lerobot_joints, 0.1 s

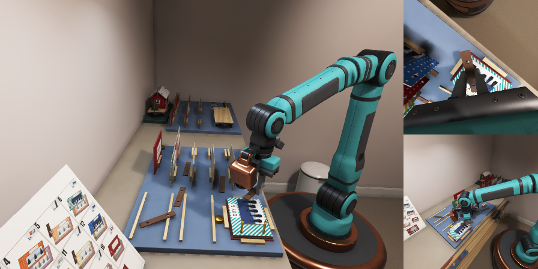R joints 62 -2 110 0 72 -17, 326 -497 83, 0 0 -100, 71 71 0, 19. Base. Camera 969 -741 532, -92 10 -38, 9 99 5
{"j1.pos": 61.8, "j2.pos": -1.9, "j3.pos": 110.0, "j4.pos": -0.1, "j5.pos": 71.7, "j6.pos": -16.9, "grip.pos": 17, "forward.pos": 0.0, "left.pos": 0.0, "turn_left.pos": 0.0}

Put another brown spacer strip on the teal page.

{"j1.pos": 60.0, "j2.pos": -0.2, "j3.pos": 107.6, "j4.pos": -0.1, "j5.pos": 72.5, "j6.pos": -3.1, "grip.pos": 13, "forward.pos": -0.1, "left.pos": -0.1, "turn_left.pos": 0.0}
